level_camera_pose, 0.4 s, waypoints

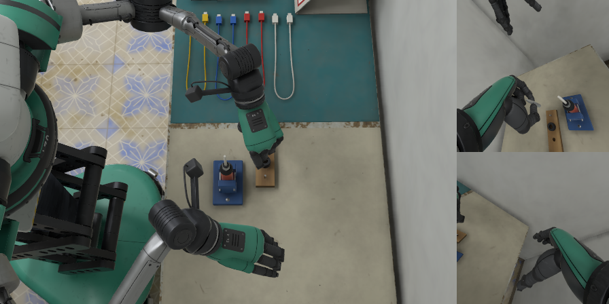R -14 1072 243, 0 100 0, 100 0 -10, 96, tips 15 -12 123, 21 106 124, 4 106 125, -13 107 122, -28 104 102. L 8 1173 468, 1 100 -4, -34 4 94, 0, tips 18 -35 106, 19 -55 108, 7 -44 65, -10 -41 58, -22 -40 53. Camera 1347, -4 93 37, 100 4 0
R497768311500600500600500490096t500500500i500500500m500500500r500500500l500500500 L502793367501600496466504594000t500500500i500500500m500500500r500500500l500500500

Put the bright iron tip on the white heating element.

R496768311500600500600500490096 L488786366502600495458505591000t500497498i500504498m500499500
